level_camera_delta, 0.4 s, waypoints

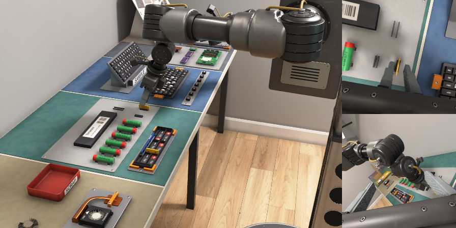R 83 489 1452, -78 7 -62, -55 39 74, 110. L -85 706 1407, -33 94 10, 29 0 96, 22. Camera 745, 1 48 88, 100 -2 0

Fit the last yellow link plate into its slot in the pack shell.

R500500500 L499514500501500500500
